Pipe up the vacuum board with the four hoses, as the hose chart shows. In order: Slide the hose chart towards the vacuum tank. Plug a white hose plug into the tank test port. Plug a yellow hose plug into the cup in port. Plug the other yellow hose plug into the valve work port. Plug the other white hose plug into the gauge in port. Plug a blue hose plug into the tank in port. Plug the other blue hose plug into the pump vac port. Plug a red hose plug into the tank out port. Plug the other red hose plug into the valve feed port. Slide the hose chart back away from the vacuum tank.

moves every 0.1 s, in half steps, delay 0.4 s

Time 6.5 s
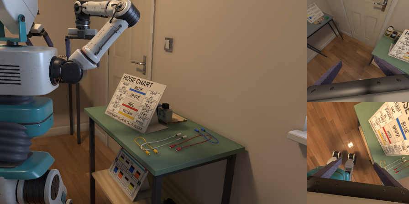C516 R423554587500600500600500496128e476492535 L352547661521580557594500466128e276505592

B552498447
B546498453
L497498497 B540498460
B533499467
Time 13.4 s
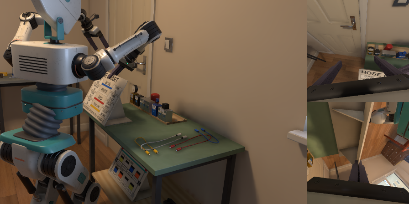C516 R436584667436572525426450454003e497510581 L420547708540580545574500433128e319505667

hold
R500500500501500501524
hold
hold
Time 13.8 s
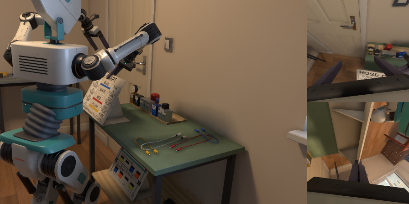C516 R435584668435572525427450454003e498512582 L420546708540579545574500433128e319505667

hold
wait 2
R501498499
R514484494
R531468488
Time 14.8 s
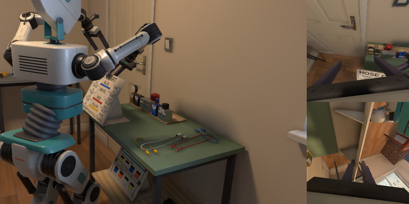C516 R438581666435571526427450454027e499511579 L420546708541579545574500433128e319505667

R598520431501454473500
R597530426501450473500
R594538424501448473500
R592542422502448475500
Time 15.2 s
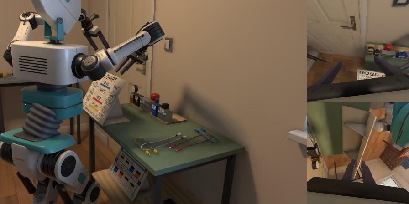C516 R457574656440578517430459441027e501511570 L420546708541579545574500433128e319506667

R591544424502450475500
R591548424502450475500
R589548425504448476500
R589548425505448477500
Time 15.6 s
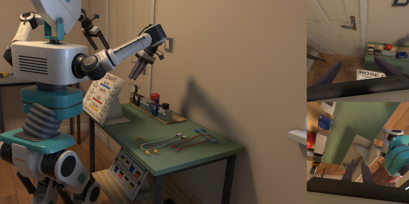C516 R475580642451587501447471420027e503513567 L420546708541579545574500433128e319506667

R587550425505450477500
R588550427507450479500e518542439
R587550428510450479500e517556428
R585550429511452480500e512566419
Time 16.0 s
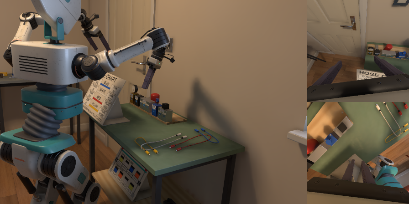C516 R497591623471595489481483403027e507518557 L420546708541579545574500433128e319506667

R584550428511452480500e506588414
R584550428512450481500
R582550432514452483500
R578550437515454484500
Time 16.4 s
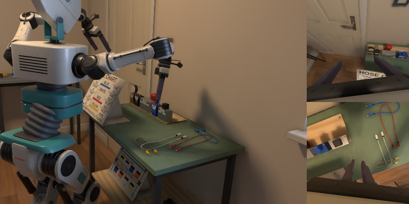C516 R516602607490599489515491402027e510530541 L420546708541579545574500433128e319505667

R568544444514460486500
R554536453508468489500e463578461
R535522467504478493500e477524469
R520510483503488494500e490504485
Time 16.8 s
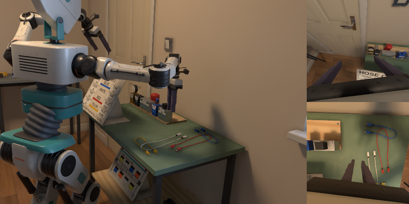C516 R534613593504600501548499412027e507562523 L420546708541579545574500433128e319505667

R510504493
R503502497
hold
hold
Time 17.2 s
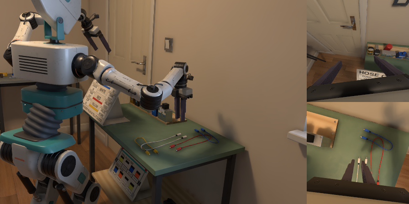C516 R542618585509599508563501422027e501572517 L420546708541579545574500433128e319505667

R499512496
R496528493500498500500
R494550489501496499500
R496562487
R496562490501498499500
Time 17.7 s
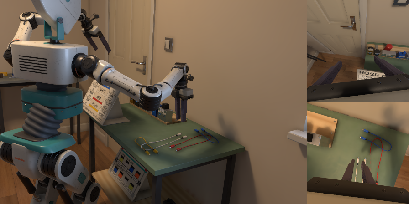C516 R542618585509599508563500422027e501573517 L420546708540579545574500433128e319505667

R496552493
R499532496
R500516500
R500506500
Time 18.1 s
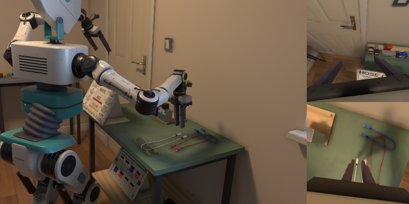C516 R541630583510599508564500423027e496579513 L420546708541579545574500433128e319505667

hold
hold
hold
R500502500
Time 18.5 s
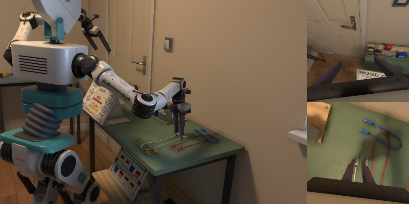C516 R541636582510599509565500424027e495580513 L420546708540579545574500433128e319505667

R500504500
R500506500
R500508500
R500508500
R500506500
R500506500
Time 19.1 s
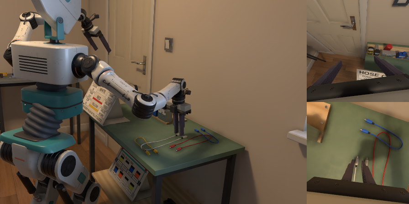C516 R541636582510599509565500424027e495580513 L420546708540579545574500433128e319505667

R500506500
R500506500
R500508500
R500508500
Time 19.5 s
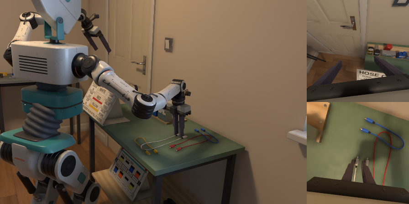C516 R541638582510599509565500424027e495581513 L420546708540579545574500433128e319505667

R500510500
R500502500
hold
hold
